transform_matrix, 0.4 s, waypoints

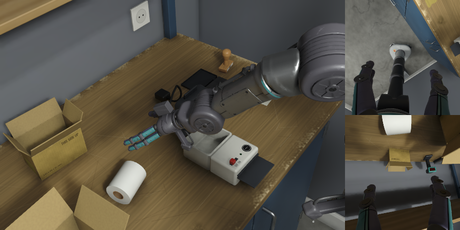R 530 -361 244, 75 -40 -53, 48 88 1, 83, tips 0 -50 96, 8 49 97, -8 49 97. L 276 -19 350, 0 0 -100, 0 -100 0, 83, tips 0 50 96, 8 -49 97, -8 -49 97. Camera 482 213 794, -2 -74 -67, -100 8 -6
right matrix: -0.462 0.480 0.746 0.530 0.263 0.877 -0.401 -0.361 -0.847 0.010 -0.532 0.244; gripper: 0.083; thumb: 0.000 -0.050 0.096; index: 0.008 0.049 0.097; middle: -0.008 0.049 0.097
left matrix: 1.000 0.001 0.001 0.276 0.001 -1.000 0.000 -0.019 0.001 0.000 -1.000 0.350; gripper: 0.083; thumb: 0.000 0.050 0.096; index: 0.008 -0.049 0.097; middle: -0.008 -0.049 0.097

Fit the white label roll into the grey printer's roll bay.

right matrix: -0.463 0.480 0.746 0.530 0.263 0.877 -0.401 -0.361 -0.847 0.010 -0.532 0.216; thumb: 0.000 -0.049 0.097; index: 0.008 0.049 0.096; middle: -0.008 0.048 0.097
left matrix: 1.000 0.001 0.001 0.275 0.001 -1.000 0.000 -0.019 0.001 0.000 -1.000 0.322
